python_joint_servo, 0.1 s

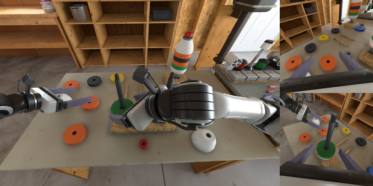R joints 65 26 -67 136 -136 85 50, 388 51 165, 48 53 -70, 75 -67 0, 110. L joints -45 98 21 120 -114 12 19, 511 288 99, 70 -44 -57, -53 -85 0, 110. Torso joints 280. Base. Head 0 46. Camera 150 0 489, 69 0 -72, 0 -100 0
right.servo_j([1.129, 0.448, -1.177, 2.378, -2.365, 1.483, 0.865])
right.gripper.move(0.110)
left.servo_j([-0.783, 1.705, 0.373, 2.100, -1.992, 0.206, 0.324])
left.gripper.move(0.110)
torso.move(0.280)
base.move(0.000, 0.000, 0.000)
head.move(0.001, 0.810)

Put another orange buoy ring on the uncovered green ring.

right.servo_j([1.215, 0.461, -1.075, 2.421, -2.214, 1.557, 0.892])
left.servo_j([-0.587, 1.742, 0.296, 2.095, -1.620, 0.331, 0.028])
